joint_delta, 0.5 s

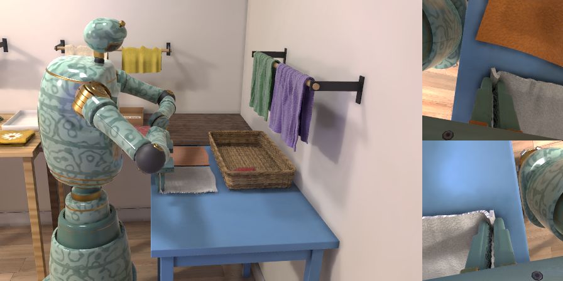R joints 67 49 -93 136 86 -105 33, 308 -170 15, 5 1 -100, -100 2 -5, 5. L joints 76 19 -100 121 93 -105 47, 317 31 15, 5 -1 -100, 100 -1 5, 4. Torso joints 298. Base. Camera 253 -1606 715, 16 93 -33, 99 -16 4

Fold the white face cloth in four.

R534499509495583492491501 L522502517497562503487496 B500500500
